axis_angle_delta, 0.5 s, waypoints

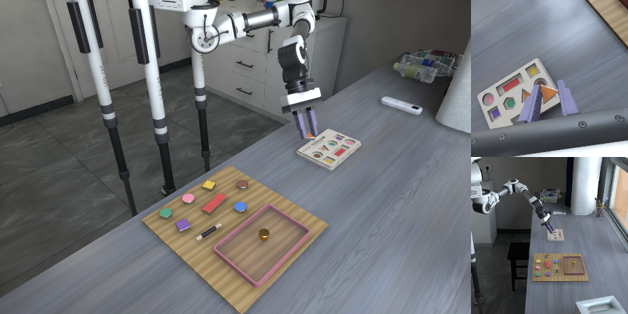R 702 -214 865, 43 -33 -84, -63 -78 -1, 27. Base. Camera 838 -1024 1362, -34 73 -59, 91 42 0

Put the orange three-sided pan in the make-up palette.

position: 3.4 5.0 -3.3; rotation: 0.00 0.02 -1.00 10.2; gripper: 2.3
base: 0.0 0.0 0.0
